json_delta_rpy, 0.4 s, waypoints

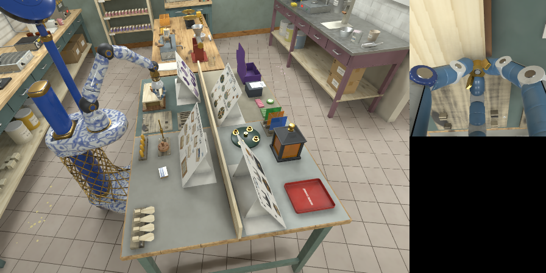R 469 251 99, 0 0 -100, 82 -57 0, 11, tips 0 -14 147, 12 8 146, -11 5 145. Base. Camera 652 -1268 1095, 6 72 -70, 99 -14 -6

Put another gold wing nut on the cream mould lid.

{"arm": {"position": {"x": 1.2, "y": -0.2, "z": 2.5}, "rotation": {"roll": -0.1, "pitch": -0.2, "yaw": 0.3}, "grip": 0.12, "thumb": {"thumb_x": 0.0, "thumb_y": -4.2, "thumb_z": -0.4}, "index": {"index_x": 3.2, "index_y": 1.1, "index_z": -0.5}, "middle": {"middle_x": -3.3, "middle_y": 2.0, "middle_z": -0.5}}}
